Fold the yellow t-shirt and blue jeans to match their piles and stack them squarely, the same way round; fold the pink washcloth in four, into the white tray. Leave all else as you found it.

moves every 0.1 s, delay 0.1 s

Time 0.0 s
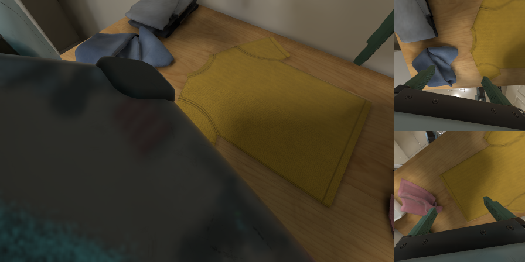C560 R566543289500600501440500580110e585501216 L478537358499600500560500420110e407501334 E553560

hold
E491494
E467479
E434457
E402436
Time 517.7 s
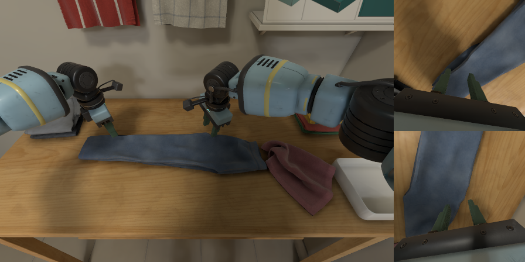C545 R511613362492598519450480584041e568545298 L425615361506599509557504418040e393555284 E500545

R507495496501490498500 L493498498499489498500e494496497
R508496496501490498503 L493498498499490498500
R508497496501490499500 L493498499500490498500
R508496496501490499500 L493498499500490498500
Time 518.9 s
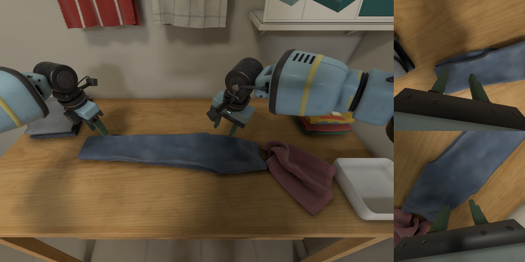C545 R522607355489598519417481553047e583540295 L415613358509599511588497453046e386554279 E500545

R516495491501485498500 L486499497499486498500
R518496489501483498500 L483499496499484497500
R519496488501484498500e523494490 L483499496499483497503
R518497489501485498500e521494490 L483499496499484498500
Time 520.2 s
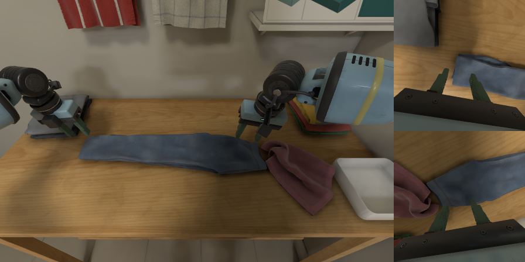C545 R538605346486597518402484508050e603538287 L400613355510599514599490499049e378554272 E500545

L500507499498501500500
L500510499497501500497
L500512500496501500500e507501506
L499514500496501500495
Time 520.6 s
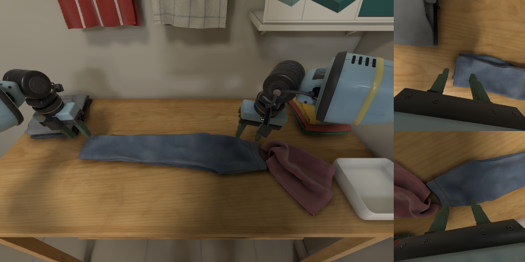C545 R538605346486597518402484508050e603538287 L400616354510599510599490498046e379555273 E500545

L498514500496502500500
L499515499495502500500
L500514499495501500500
L500513500496501500497
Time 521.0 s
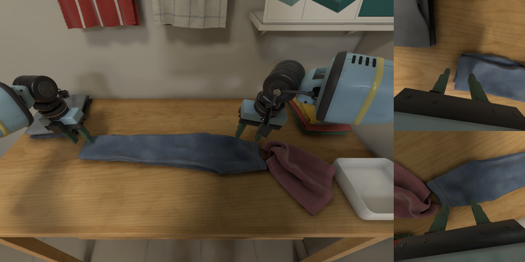C545 R538605345486597518402484508050e603538287 L399622354511599503599489496044e383557276 E500545

L500512500
L500510500499500500500
L500509500
L501507500
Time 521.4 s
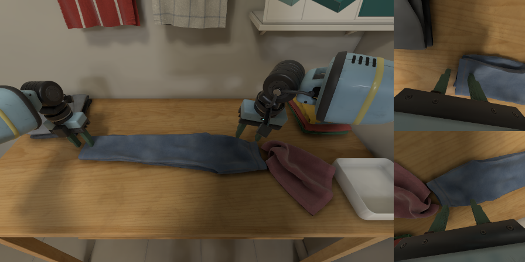C545 R538605346486597518402484508050e603538287 L399627354511599500599489496041e386559278 E500545

L500506500
L501504500500500501493
L503503500
L503502500500500500493
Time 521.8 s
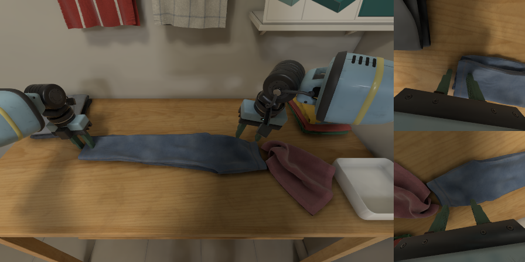C545 R538605346486597518402484508050e603538287 L400629354510599500599490496034e387561279 E500545

L504502500
L503502499500500500492
L504502500
L502503500500500501494
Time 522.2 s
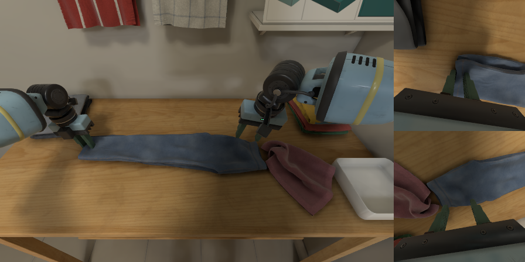C545 R538605346486597518402484508050e603538287 L402629354511599500599489496019e387561279 E500545

L504503500
L503503499500500500495
L504503499
L503504500
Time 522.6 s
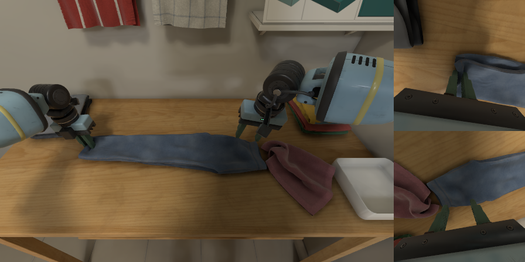C545 R538605346486597518402484508050e603538287 L403629354511599500599489496010e387561279 E500545

hold
L502503500500500500497
R500500501 L501503499500500500490
L501504500
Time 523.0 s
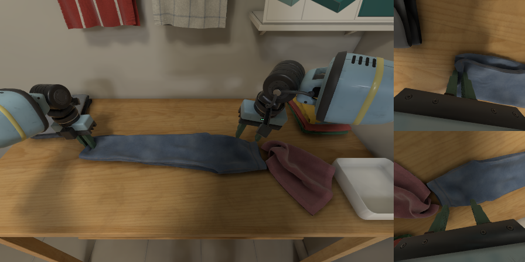C545 R538605346486597518402484508050e603538287 L404629354511599500599489496009e387561279 E500545

L501504500
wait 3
L500502499
L499501500
L497498500
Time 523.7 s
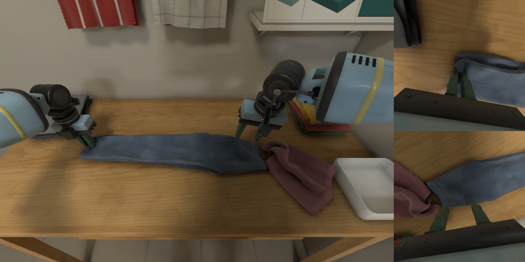C545 R538605346486597518402484508050e603538287 L404629354511599500599489496009e387561279 E500545

L496496500
L495495500
L496494500
L497496500
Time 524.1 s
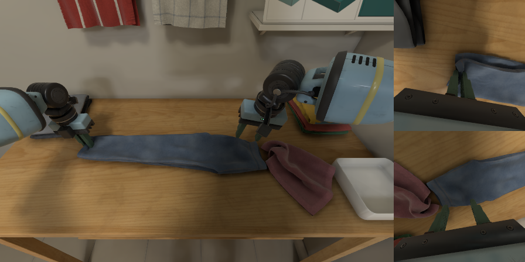C545 R538605346486597518402484508050e603538287 L402628354511599500599489496007e387560278 E500545

L499498500
hold
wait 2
L496500500
L492500500500500499500
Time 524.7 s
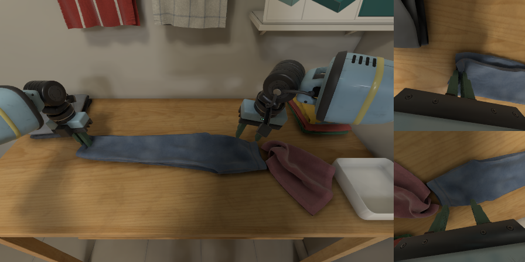C545 R538605346486597518402484508050e603538287 L402626354511599500599489496007e386560278 E500545

L491500500
L491501500500500499500
L491500500500500498500
L491500500
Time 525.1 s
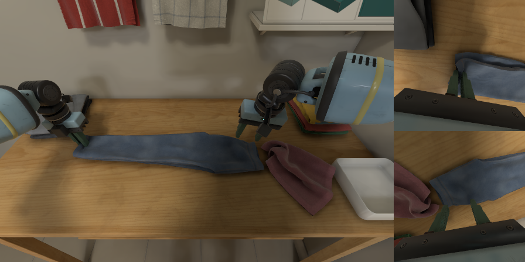C545 R538605346486597518402484508050e603538287 L398626354512599500599488496007e386560278 E500545

L493499500500500498500
L495499500500500498500
L496499501500500498500
L498498501
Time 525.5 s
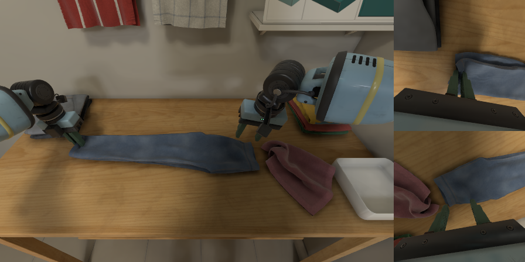C545 R538605346486597518402484508050e603538287 L395626354516599500599484496007e386560277 E500545

L501494500
L504488499501500502500e493491496
L508483499e493488497
L511478500501500502500
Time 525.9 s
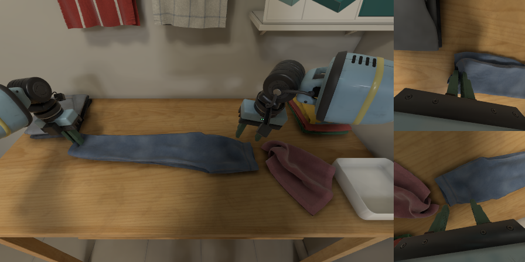C545 R538605346486597518402484508050e603538287 L395623354515599501599485496007e384558277 E500545

L514476500501500502500
L516476500501500503500
L516479500501500503500
L517482500501500504500
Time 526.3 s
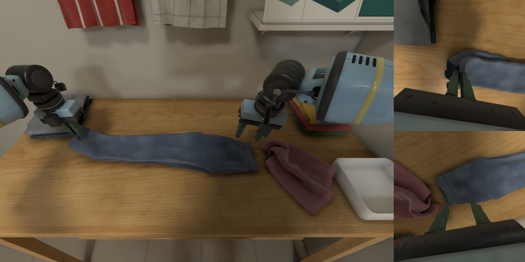C545 R538604346486597518402484508050e603538287 L401613354512599503599488496007e383553276 E500545

L518485500501500506500
L520487500501500507500
L522489499501500507500
L523489500501500507500
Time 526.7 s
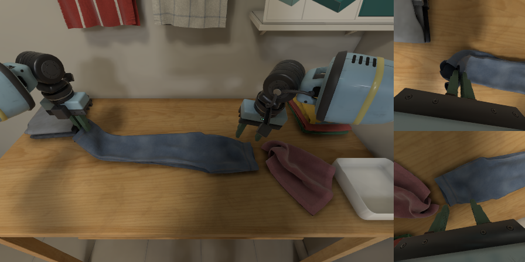C545 R538604346486597518402484508050e603538287 L409606354503600504600497496007e384550278 E500545

L523491500501500506500
L521492500501500505500e510492508
L520494499501500505500
L517495500501500504500
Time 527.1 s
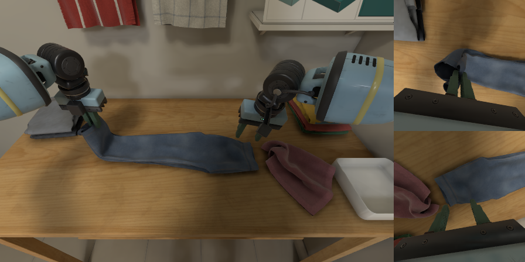C545 R538605346486597518402484508050e603538287 L419602354494600506600506496007e388547281 E500545

L510497500500500502500
hold
hold
L500500500500500500500
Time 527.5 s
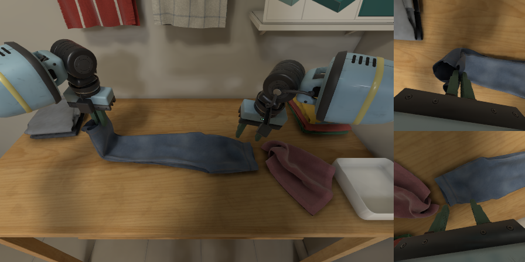C545 R538605346486597518402484508050e603538287 L423601354490599507599510497007e390546283 E500545

hold
hold
hold
L505501500500500502500
L511502500500500504500
